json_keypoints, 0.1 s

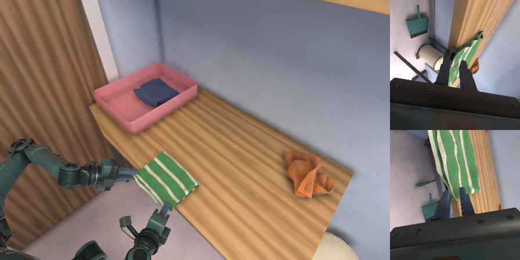R 477 -73 783, 77 44 -47, 52 -1 85, 20. L 477 118 782, 80 -34 -50, 53 -1 85, 19. Base. Camera 330 -340 1475, 50 47 -72, 70 -72 2
{"right": {"points": [384.8, -126.0, 838.8, 466.4, -72.9, 765.8, 487.2, -73.3, 799.5]}, "left": {"points": [381.5, 158.2, 842.7, 487.5, 117.6, 799.0, 466.5, 118.0, 765.6]}, "base": [0.0, 0.0, 0.000]}

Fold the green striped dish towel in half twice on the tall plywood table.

{"right": {"points": [385.4, -125.3, 837.8, 467.3, -71.8, 765.8, 486.8, -72.1, 797.5]}, "left": {"points": [381.1, 157.3, 842.4, 486.6, 116.8, 798.0, 466.9, 117.0, 766.6]}, "base": [0.2, 0.0, 0.000]}
